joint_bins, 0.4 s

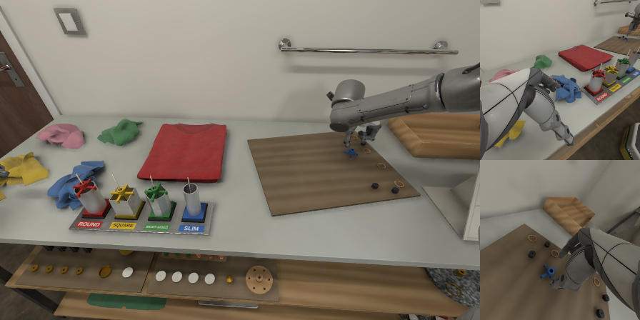R joints 92 73 -119 89 70 -75 134, 669 -597 70, 7 -6 -100, -3 -100 6, 30, tips 13 19 134, 17 83 136, 7 47 80, -11 44 71. L joints 42 64 -7 70 103 -92 -14, 640 490 147, -26 -42 -87, -85 53 0, 104, tips 9 10 133, 25 -112 135, 7 -113 135, -11 -113 131. Torso joints 628. Base. Head -15 40. Camera 138 -21 536, 74 -20 -64, -26 -97 0

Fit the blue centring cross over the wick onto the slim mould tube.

118 123 129 123 124 134 134 37 129 137 128 128 118 128 128 128 128 128 128 128 128 128 128 128 128 128 128 255 128 128 128 128 128 128 128 128 128 128 128 128 128 128 128 128 128 128
